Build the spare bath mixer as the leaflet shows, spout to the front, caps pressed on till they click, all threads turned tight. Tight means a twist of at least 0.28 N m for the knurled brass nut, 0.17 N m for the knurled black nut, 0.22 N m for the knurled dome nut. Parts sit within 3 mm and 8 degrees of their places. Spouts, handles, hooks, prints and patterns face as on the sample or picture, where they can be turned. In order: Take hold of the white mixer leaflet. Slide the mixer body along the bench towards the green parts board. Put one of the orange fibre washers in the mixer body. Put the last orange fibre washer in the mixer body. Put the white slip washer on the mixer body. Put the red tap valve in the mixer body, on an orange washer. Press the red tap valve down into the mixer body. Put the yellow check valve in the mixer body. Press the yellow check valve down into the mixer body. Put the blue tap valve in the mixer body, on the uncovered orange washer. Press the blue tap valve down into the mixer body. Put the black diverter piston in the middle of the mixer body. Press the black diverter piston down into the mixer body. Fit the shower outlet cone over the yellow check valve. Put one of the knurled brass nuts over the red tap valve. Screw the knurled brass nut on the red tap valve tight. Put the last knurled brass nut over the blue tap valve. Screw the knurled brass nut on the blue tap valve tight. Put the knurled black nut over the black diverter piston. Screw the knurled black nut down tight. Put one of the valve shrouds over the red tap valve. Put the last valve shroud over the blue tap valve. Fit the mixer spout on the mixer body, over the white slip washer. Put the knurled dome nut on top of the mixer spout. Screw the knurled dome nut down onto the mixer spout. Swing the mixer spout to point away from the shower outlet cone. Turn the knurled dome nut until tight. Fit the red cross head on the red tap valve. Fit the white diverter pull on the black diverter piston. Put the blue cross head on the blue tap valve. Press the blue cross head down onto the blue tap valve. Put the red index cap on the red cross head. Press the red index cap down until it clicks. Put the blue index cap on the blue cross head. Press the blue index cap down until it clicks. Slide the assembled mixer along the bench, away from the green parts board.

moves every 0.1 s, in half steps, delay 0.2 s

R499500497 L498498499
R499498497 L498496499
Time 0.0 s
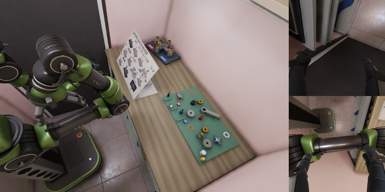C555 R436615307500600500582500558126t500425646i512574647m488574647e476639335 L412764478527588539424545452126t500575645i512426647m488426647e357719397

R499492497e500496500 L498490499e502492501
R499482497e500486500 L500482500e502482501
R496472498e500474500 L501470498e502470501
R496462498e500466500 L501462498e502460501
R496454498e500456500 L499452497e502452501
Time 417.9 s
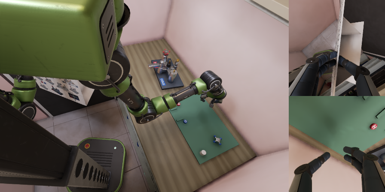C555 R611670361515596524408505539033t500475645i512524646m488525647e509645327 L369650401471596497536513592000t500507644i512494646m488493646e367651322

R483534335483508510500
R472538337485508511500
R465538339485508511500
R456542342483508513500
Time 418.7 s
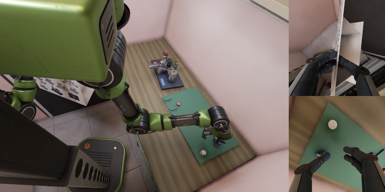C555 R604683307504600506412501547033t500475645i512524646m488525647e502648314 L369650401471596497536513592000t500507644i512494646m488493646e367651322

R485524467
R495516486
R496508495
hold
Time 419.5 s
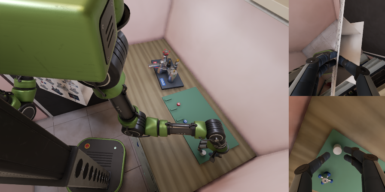C555 R599690294500600500413500549033t500475645i512524646m488525647e499648312 L369650401471596497536513592000t500507644i512494646m488493646e367651322

R498542499500498503500
R497540498
R500528497
hold
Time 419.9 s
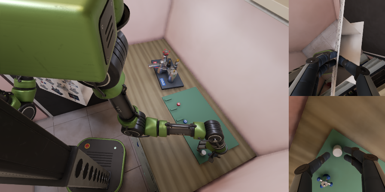C555 R599694294500600500413500549033t500475645i512524646m488525647e498649313 L369650401471596497536513592000t500507644i512494646m488493646e367651322

hold
R497498498t500503500i500497500m500496500
Rt500504500i500496500m500495500
Rt500504500i500496500m500495500
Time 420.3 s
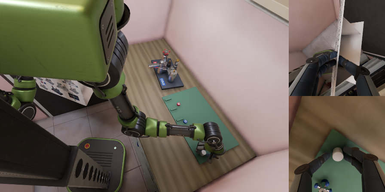C555 R599697294499600500412499548033t500475645i512524646m488525647e498648312 L369650401471596497536513592000t500507644i512494646m488493646e367651322

Rt500504500i500496500m500495500
Rt500504500i500496500m500495500
Rt500504500i500496500m500495500
Rt500499500i500496500m500500499
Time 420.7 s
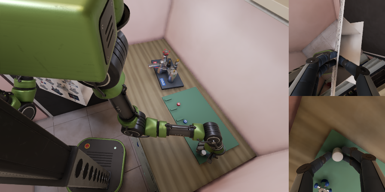C555 R599697294499600500412499548022t500480645i512520646m488519647e498649312 L369650401471596497536513592000t500507644i512494646m488493646e367651322

Ri500496500m500500499
Rt500506498i500497499m500494498
Rt500517494i500491496m500487496
Rt500518493i500490496m500486496
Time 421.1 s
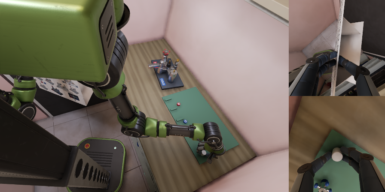C555 R599697294499600500412499548021t500479645i512516647m488518646e498649312 L369650401471596497536513592000t500507644i512494646m488493646e367651322

Rt500518493i500488495m500485495
Rt500518492i500486495m500484494
Rt500519492i500486494m500483493
Ri500485494
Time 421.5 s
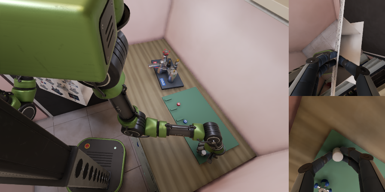C555 R599697294499600500412499548016t500483644i512516646m488516646e498649312 L369650401471596497536513592000t500507644i512494646m488493646e367651322

Rm500482493
Rt500520492
R500484500t500520490i500484493m500481492
R500458503t500521490
R510436527i500483493m500480491
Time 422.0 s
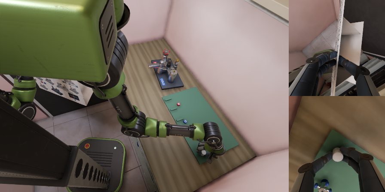C555 R599697294499600500412499548016t500483644i512516646m488516646e498649312 L369650401471596497536513592000t500507644i512494646m488493646e367651322

R521430567t500521490
R533438608t500522490i500482493m500479491
R538446638502498501500
R536450652t500523489i500481492m500478490
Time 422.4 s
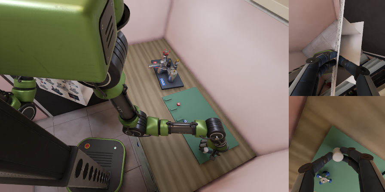C555 R600689298499600500412499548016t500483644i512516646m488516646e500648313 L369650401471596498536513592000t500507644i512494646m488493646e367651322

R529454659
R520456660502498501500m500477490
R512458661503496502500t500524488i500480491
R502458662
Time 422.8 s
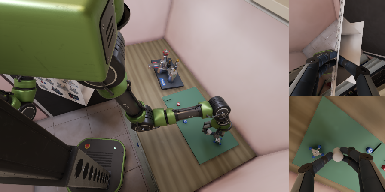C555 R606681322499600500412499547015t500483644i512516646m488516646e508646319 L369650401471596497536513592000t500507644i512494646m488493646e367651322

R495460661
R486462663503498500500
R479464662502498501500
R467466661503498502500
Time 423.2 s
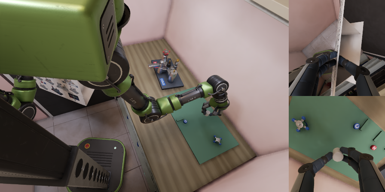C555 R608674352498600501411497546015t500484644i512516646m488516646e516641331 L369650401471596497536513592000t500507644i512494646m488493646e367651322

R460468661503498502500
R451472657
R445472655502496501500
R437474652
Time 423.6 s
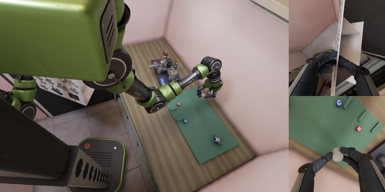C555 R603669380497600502411496545015t500484644i512516646m488516646e519636343 L369650401471596497536513592000t500507644i512494646m488493646e367651322

R428474651
R421478648503498502500t500523489m500476489
R414478643
R408480638
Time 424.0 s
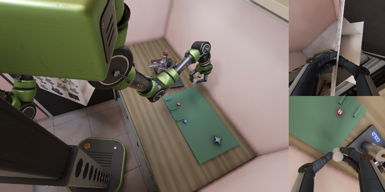C555 R594665402497600502410496544015t500484644i512516646m488516646e518633353 L369650401471596497536513592000t500507644i512494646m488493646e367651322

R401480633502498501500
R395482629
R392484622502496501500
R402490605
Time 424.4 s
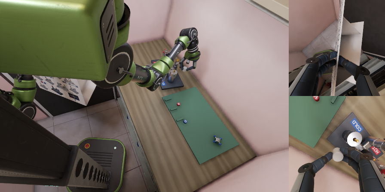C555 R579662426496600503410495543015t500483644i512516646m488516646e515627365 L369650401471596497536513592000t500507644i512494646m488493646e367651322

R421500579
R448504549
R471504523
R488500506502500501500
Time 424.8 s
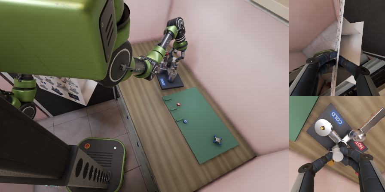C555 R563661445495600503409494541015t500483644i512516646m488516646e509621375 L369650401471596497536513592000t500507644i512494646m488493646e367651322

hold
hold
R500498497503500500500
hold
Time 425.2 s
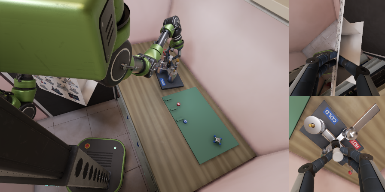C555 R560662448495600504409494541015t500483644i512516646m488516646e508621377 L369650401471596497536513592000t500507644i512494646m488493646e367651322

hold
R500498497500500500500
hold
hold
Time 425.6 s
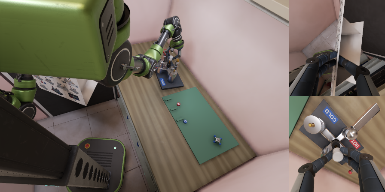C555 R560662448495600505409493541015t500483644i512516646m488516646e508621377 L369650401471596497536513592000t500507644i512494646m488493646e367651322

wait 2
R497496498
hold
Rt500523490m500475488
hold
R498504496
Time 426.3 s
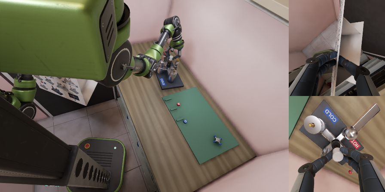C555 R560662448495600505409493541015t500483644i512516646m488516646e508621377 L369650401471596497536513592000t500507644i512494646m488493646e367651322

R497512493502500501500
R497520493
R498520496
R498514499
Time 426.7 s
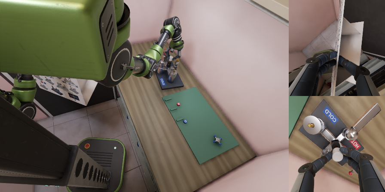C555 R560663448494600505409493541015t500483644i512515646m488516646e508621377 L369650401471596497536513592000t500507644i512494646m488493646e367651322

R498506499
hold
hold
R498504496499500502500
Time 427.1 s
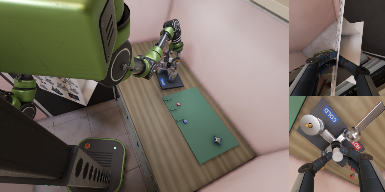C555 R560666448494600505409492541015t500483644i512515646m488515646e508622376 L369650401471596497536513592000t500507644i512494646m488493646e367651322

R498510496t500525488i500480491m500475487
R500514497
R498514499
R498514499
R497518498
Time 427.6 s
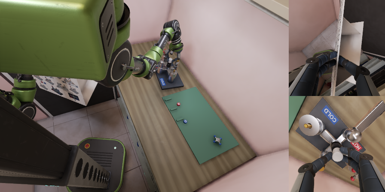C555 R560667448493600505409492541015t500483644i512515646m488515646e508622376 L369650401471596497536513592000t500507644i512494646m488493646e367651322

hold
hold
hold
R497506498t500519492i500484494m500480491
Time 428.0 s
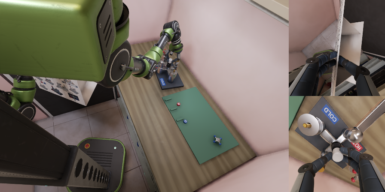C555 R560668448494600505409492541015t500483644i512515645m488515646e508621376 L369650401471596498536513592000t500507644i512494646m488493646e367651322

R498500496t500507498i500495498m500493498
R498498496t500499500i500501500m500501500
Rt500498500i500502500m500502500
Rt500497500i500503500m500503500
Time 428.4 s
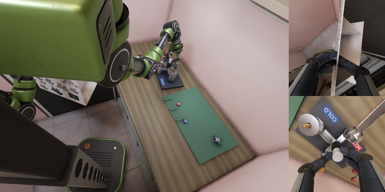C555 R560668448494600505409492541016t500482644i512515646m488516646e508622376 L369650401471596497536513592000t500507644i512494646m488493646e367651322

Rt500496500i500503500m500503500
Rt500494500i500506500m500506500
Rt500496500
Rt500498501
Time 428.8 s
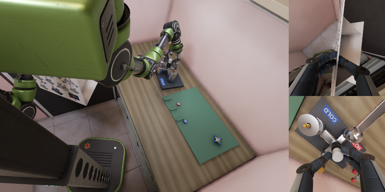C555 R560668448493600505409492541025t500478644i512519646m488520646e508622376 L369650401471596497536513592000t500507644i512494646m488493646e367651322

R498492499i500502501
R498468499
R505444494t500495500i500505500m500505500
R530440472t500494500i500506500m500506500
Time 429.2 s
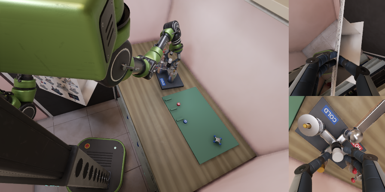C555 R560668448493600505409492541032t500475645i512524646m488524646e508622376 L369650401471596497536513592000t500507644i512494646m488493646e367651322

R563454444
R595478416498498499500t500497500
R612496396
R619508383
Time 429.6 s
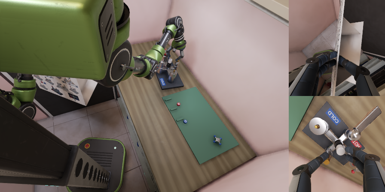C555 R564660445494600505409492541042t500470645i512529647m488529646e510621375 L369650401471596497536513592000t500507644i512494646m488493646e367651322

R616514377500500497500
R611516370498498496500
R604516366
R595518361
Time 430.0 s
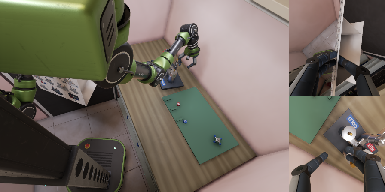C555 R583661427494600504409493540045t500468645i512530647m488530646e518625366 L369650401471596497536513592000t500507644i512494646m488493646e367651322

R590520358498500496500
R584524353
R578524351498498496500
R571526347
